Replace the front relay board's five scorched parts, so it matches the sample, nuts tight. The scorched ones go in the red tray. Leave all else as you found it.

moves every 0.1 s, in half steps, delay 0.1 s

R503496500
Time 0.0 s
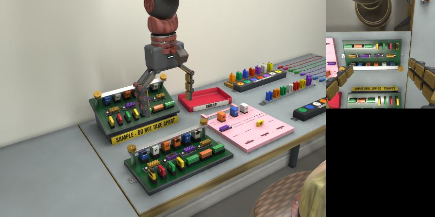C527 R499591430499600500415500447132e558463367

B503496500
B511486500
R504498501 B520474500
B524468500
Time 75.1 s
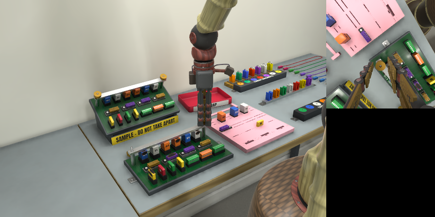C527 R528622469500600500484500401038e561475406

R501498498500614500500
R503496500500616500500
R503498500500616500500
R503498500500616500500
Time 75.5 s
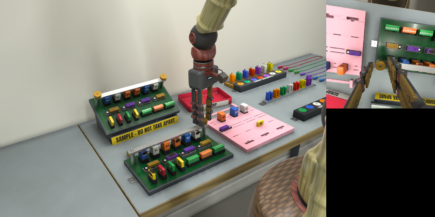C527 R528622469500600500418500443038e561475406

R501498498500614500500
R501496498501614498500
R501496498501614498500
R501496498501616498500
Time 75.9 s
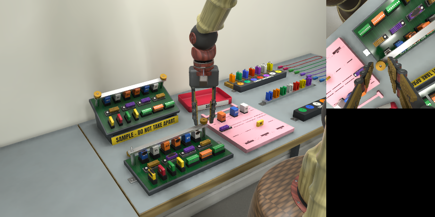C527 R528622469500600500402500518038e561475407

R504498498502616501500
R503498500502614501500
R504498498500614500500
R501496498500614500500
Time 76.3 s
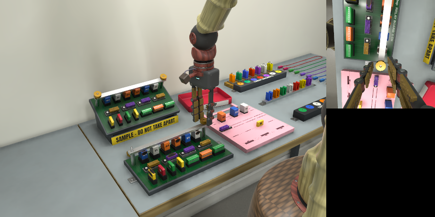C527 R529622469500600500445500583038e561475406

R501498498501616498500
R501498498501592498500
R501498498500548500500
hold
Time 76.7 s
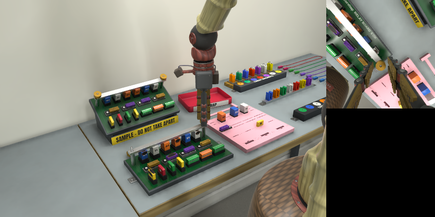C527 R528622469500600500516500599038e561475407

R503496500
R503496500500500500500
hold
hold
R501498498502500501476
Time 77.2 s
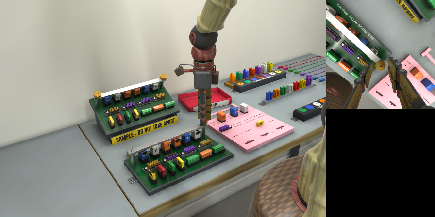C527 R528622469500600500522500597038e561475407

hold
R502496497500500500500
hold
hold
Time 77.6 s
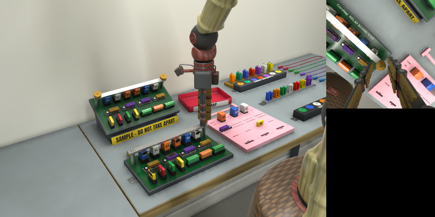C527 R528622469500600500522500597036e561475406

hold
hold
hold
hold
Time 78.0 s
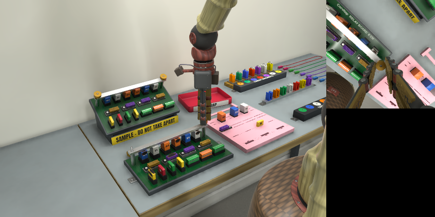C527 R528622469500600500522500597025e561475406

hold
R503498500500492500500
R503498500500456500500
R503498500500416500500
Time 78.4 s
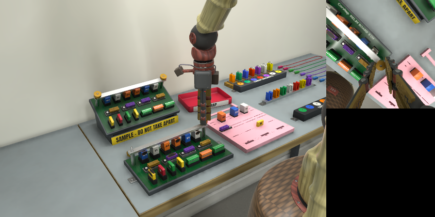C527 R528622469500600500518500598024e561475406

R503498500499390502500
R501498498499386502500
R501498498499384502500
R501498498499384502500
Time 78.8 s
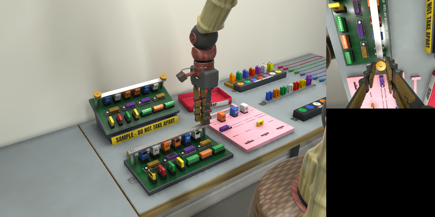C527 R529622469500600500448500585024e561475406

R501498498499386502500
R501498498499386502500
R501498498499384502500
R501496498499384502500
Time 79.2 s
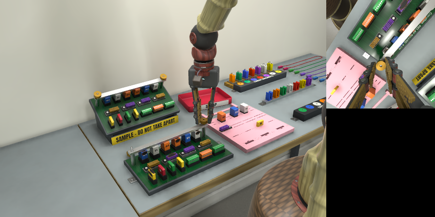C527 R529622469500600500402500522024e561475406

R501496498499386502500
R500496497499386502500
R500496497499384502500
R500496497499384502500
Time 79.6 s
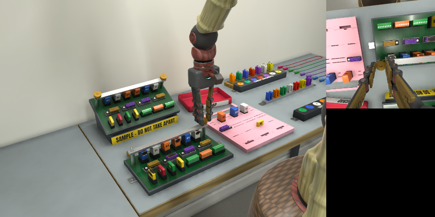C527 R529622469500600500416500446024e561475406

R502496497499386502500
R502496497497386500500
R502496497497386500500
R502496497497384500500
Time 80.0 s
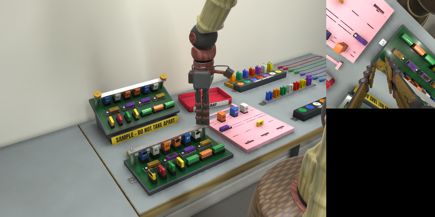C527 R528622469500600500480500402024e561475406

R502496497497384500500
R502496497497384500500
R502496497497386500500
R502494497497386500500
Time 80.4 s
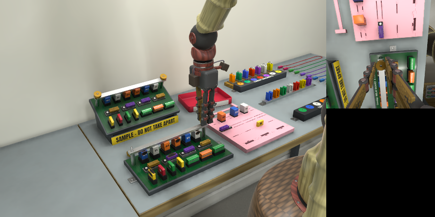C527 R528622469500600501556500417024e561475406

R502494497498386499500
R504492498498384499500
R504492498498384499500
R504490498500392500500
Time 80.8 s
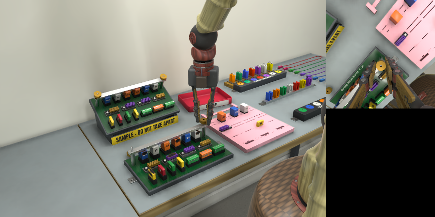C527 R528622469500600500598500482024e561475406

R504490498500430500500
R503490500500470500500
hold
hold
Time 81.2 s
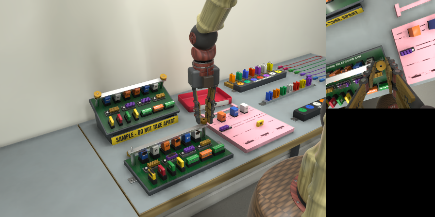C527 R528622469500600500597500523024e561475406

R503496500500500500500
hold
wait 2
R503498500
hold
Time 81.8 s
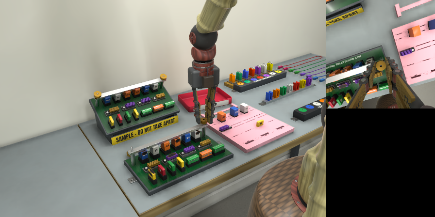C527 R528622469500600500597500524024e561475406

hold
hold
R503498500500500500514
hold
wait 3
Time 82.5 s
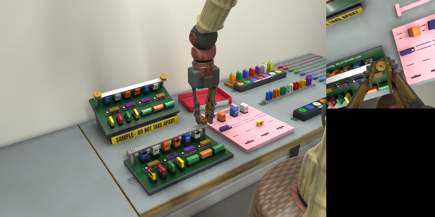C527 R528622469500600500597500524028e561475406

hold
R501496498
R501494498500528500500
R501492498500570500500
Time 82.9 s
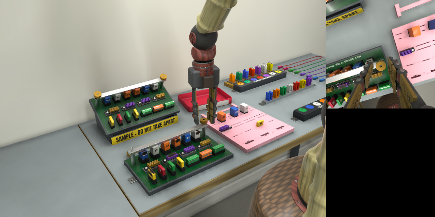C527 R528622469500600500597500523038e561475406

R503492500500602500500
R504494498500612500500
R503496500501614498500
R501498498501614498500
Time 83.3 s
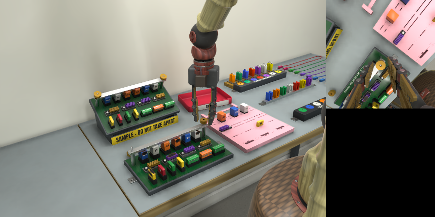C527 R529621469500600500590500456038e561475406

R501498498501614498500
R503498500500612500500
R503496500500612500500
R503498500500614500500
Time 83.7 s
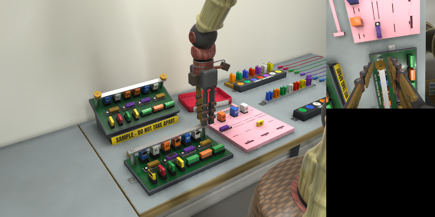C527 R528621469500600500533500406038e561475406

R501498498501614498500
R501498498501614498500
R501496498501612498500
R504496498502612501500
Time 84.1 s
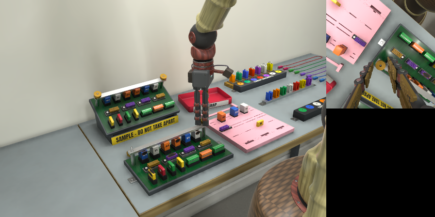C527 R528622469501600500456500410038e561475406

R504498498502614501500
R504498498500614500500
R501498498500614500500
R500498500500612500500
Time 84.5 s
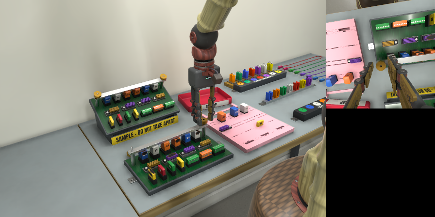C527 R529622469500600500405500468038e561475406

R501498498500612500500
R501498498501614498500
R503496500501614498500
R501496498500614500500
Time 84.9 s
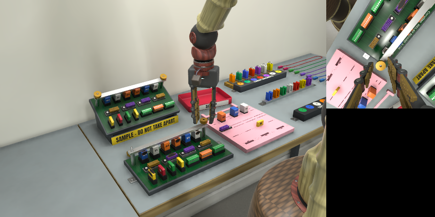C527 R528622469500600500410500544038e561475406

R503496500500612500500
R501498498500612500500
R501498498501612498500
R501498498503614500500
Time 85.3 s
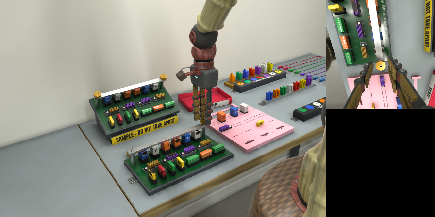C527 R528622469500600499467500594038e561475406

R503498500503614500500
R503498500500614500500
R504498498500586500500
R501496498500544500500
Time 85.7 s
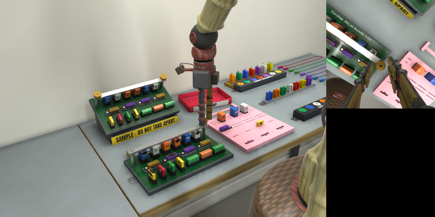C527 R529622469500600500543500590038e561475406

R501496498
hold
hold
R501498498500500500476
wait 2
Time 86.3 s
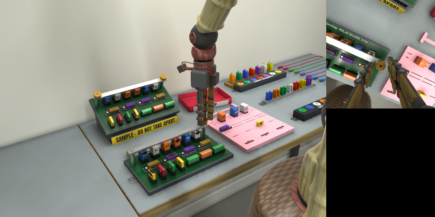C527 R528622469500600500552500585038e561475406

R503496500
hold
hold
hold
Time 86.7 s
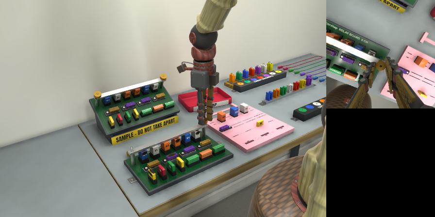C527 R528622469500600500552500585025e561475406

hold
hold
hold
R503496500502490501500
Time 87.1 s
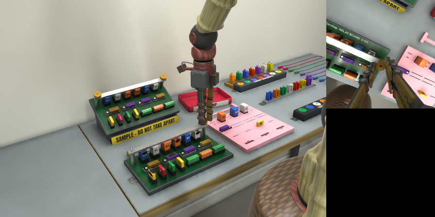C527 R528622469500600500552500585024e561475406

R503496500502452501500
R503496500500412500500
R503496500500390500500
R503496500499386502500
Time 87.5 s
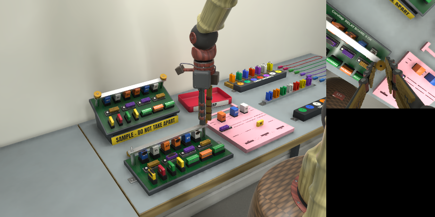C527 R528622469500600500525500597024e561475406

R503496500499386502500
R503496500499388502500
R501496498499388502500
R501496498499386502500
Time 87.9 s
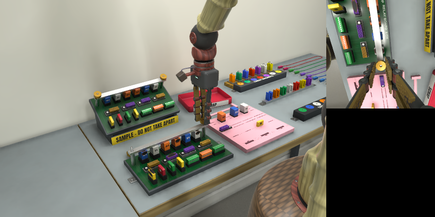C527 R529622469500600500449500586024e561475406

R501496498500386500500
R501496498500386500500
R501496498499386502500
R501496498499386502500
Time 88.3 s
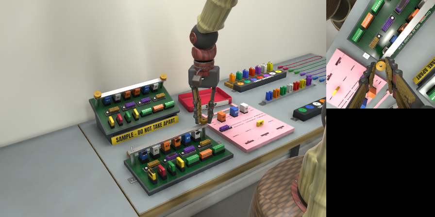C527 R529622469500600500403500525024e561475406

R501496498499388502500
R501496498500388500500
R501496498500386500500
R501496498497386500500
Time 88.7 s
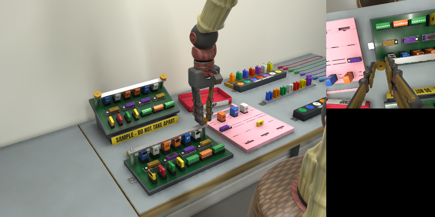C527 R529622469500600500414500449024e561475406

R501496498497386500500
R502496497499386502500
R502496497499386502500
R502496497499388502500
